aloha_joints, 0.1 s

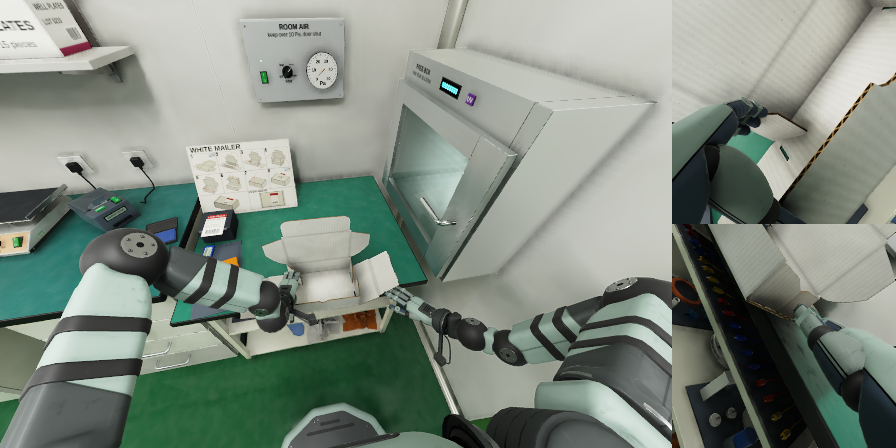R joints 97 67 7 117 -43 8 -112, 380 -269 802, 29 20 -94, 78 52 35, 24, tips 47 87 63, 22 120 81, 3 127 88, -15 121 82. L joints 102 10 41 113 38 50 -6, 475 57 834, 15 -3 -99, -98 16 -15, 81, tips 13 31 88, 18 -110 90, 3 -110 91, -10 -111 88. Torso joints 758. Base. Camera 132 -16 1493, 69 -12 -71, -17 -99 0
[1.787, 0.172, 0.714, 1.974, 0.658, 0.881, -0.101, 1.00, 0.013, 0.031, 0.088, 0.018, -0.110, 0.090, 0.003, -0.110, 0.091, -0.010, -0.111, 0.088, 1.702, 1.175, 0.123, 2.036, -0.753, 0.148, -1.952, 0.30, 0.047, 0.087, 0.063, 0.022, 0.120, 0.081, 0.003, 0.127, 0.088, -0.015, 0.121, 0.082, 0.758, 0.000, 0.000, 0.000]

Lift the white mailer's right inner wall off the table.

[1.785, 0.173, 0.709, 1.961, 0.648, 0.857, -0.115, 1.00, 0.012, 0.031, 0.089, 0.018, -0.104, 0.093, 0.004, -0.111, 0.091, -0.010, -0.111, 0.087, 1.421, 1.123, 0.249, 1.825, -0.931, 0.062, -1.907, 0.31, 0.046, 0.087, 0.063, 0.023, 0.121, 0.081, 0.004, 0.131, 0.083, -0.015, 0.121, 0.082, 0.758, 0.000, 0.000, 0.000]
